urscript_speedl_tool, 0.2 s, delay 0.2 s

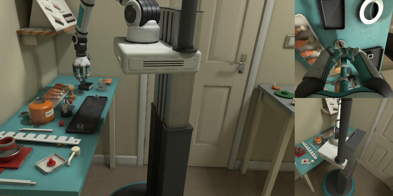R -381 492 1387, 0 100 -1, 36 -1 -93, 7, tips 0 -11 146, 10 -3 147, 7 9 146, -8 10 146, -12 -4 146. Base. Camera 591, 2 40 92, 100 -5 0

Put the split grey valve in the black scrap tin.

speedl(in_tool([0.011, -0.124, 0.028, 0.00, 0.00, -0.02]), a=5)
rq_move(255)
set_thumb([0.000, 0.000, 0.000])
set_index([0.000, 0.000, 0.000])
set_middle([0.000, 0.000, 0.000])
set_ring([0.000, 0.000, 0.000])
set_little([0.000, 0.000, 0.000])
set_base([0.000, 0.000, 0.00])
